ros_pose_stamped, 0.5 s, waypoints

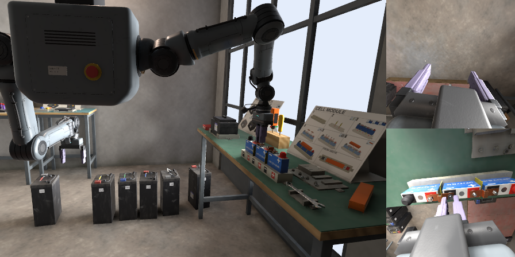R 229 -671 942, 0 0 -100, -97 -22 0, 16. L 454 259 751, 0 0 -100, 0 -100 0, 94. Base. Camera -770 -295 1175, 98 -7 -19, -6 -100 3
right_pose: {position: {x: 0.2287, y: -0.6714, z: 0.9424}, orientation: {x: 0.783, y: -0.623, z: 0.000, w: 0.001}}
right_gripper: {position: 0.0160}
left_pose: {position: {x: 0.4543, y: 0.2587, z: 0.7512}, orientation: {x: 1.000, y: 0.000, z: 0.000, w: 0.000}}
left_gripper: {position: 0.0940}
base: {forward: 0.0000, left: 0.0000, turn_left: 0.000}

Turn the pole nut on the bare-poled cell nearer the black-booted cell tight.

right_pose: {position: {x: 0.2228, y: -0.6769, z: 0.9422}, orientation: {x: 0.994, y: -0.105, z: 0.000, w: 0.001}}
left_pose: {position: {x: 0.4541, y: 0.2587, z: 0.7511}, orientation: {x: 1.000, y: 0.000, z: 0.000, w: 0.000}}
base: {forward: 0.0000, left: -0.0001, turn_left: 0.000}
